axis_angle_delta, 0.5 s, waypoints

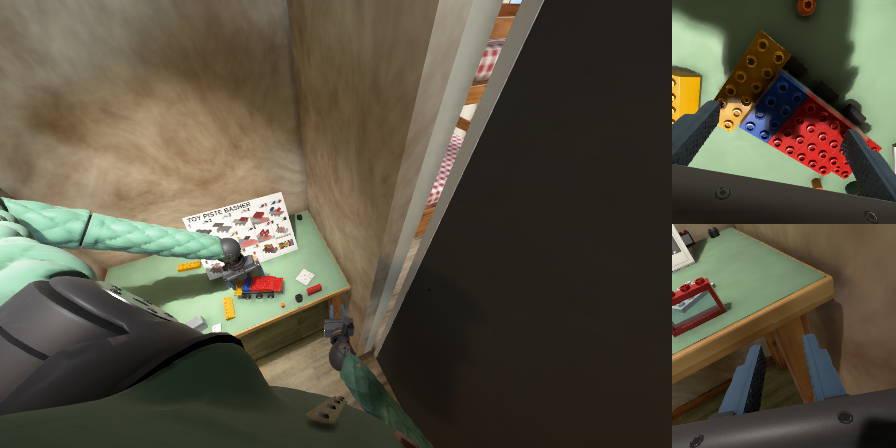R 504 210 -7, 82 47 -33, 48 -88 -5, 35. L 421 578 80, 5 -6 -100, 80 -59 8, 110. Base. Head 25 45. Camera 130 42 911, 64 30 -71, 42 -91 0

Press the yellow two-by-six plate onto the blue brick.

right position: 0.0 0.0 0.0; rotation: -0.25 0.97 -0.01 0.3
left position: 0.8 -1.5 -0.2; rotation: -0.03 -0.09 -1.00 25.2
base: 0.0 0.0 0.0
head: -0.1 0.0
